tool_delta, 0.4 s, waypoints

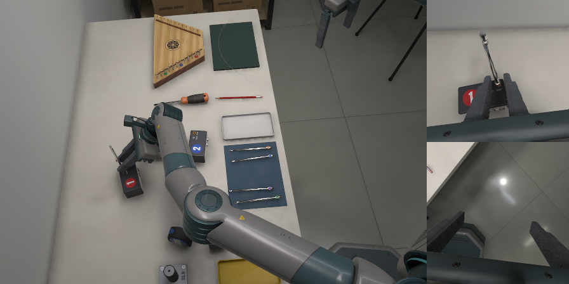R 362 914 946, 0 100 0, 77 0 64, 128. L -333 1049 543, -66 74 -17, -25 0 97, 24. Camera 1126, -4 86 51, 100 4 0

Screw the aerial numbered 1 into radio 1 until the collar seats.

R500500500 L499501501513485484476
